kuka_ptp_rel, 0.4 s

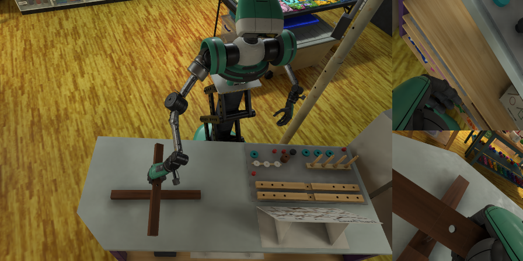R joints 36 47 -16 65 10 -94 92, 485 -603 902, 5 -1 -100, -21 -98 0, 0, tips 14 46 117, 19 56 122, 5 54 121, -12 62 120, -27 65 108. L joints -55 26 22 134 67 -53 62, 238 215 861, 12 -90 -41, -58 -40 71, 56, tips 15 -11 124, 21 -82 125, 4 -83 125, -12 -82 121, -28 -85 109. Torso joints 324. Base. Camera 1021 -663 2077, -55 23 -80, 29 95 8

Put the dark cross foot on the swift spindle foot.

R: PTP_REL {A1 -3.75, A2 1.51, A3 2.30, A4 5.02, A5 0.78, A6 0.11, A7 2.23}
R: SET_thumb({thumb_x -0.7, thumb_y -1.1, thumb_z 1.3})
R: SET_index({index_x 0.7, index_y -2.8, index_z -0.8})
R: SET_middle({middle_x -0.2, middle_y -1.7, middle_z 0.1})
R: SET_ring({ring_x -0.1, ring_y -3.2, ring_z -0.4})
R: SET_little({little_x -0.3, little_y -4.2, little_z 0.1})
L: PTP_REL {A1 -0.30, A2 -0.11, A3 0.18, A4 0.03, A5 0.29, A6 0.13, A7 -0.37}
L: GRIP(55.9)
SET_base({forward -0.4, left 0.2, turn_left -0.02})
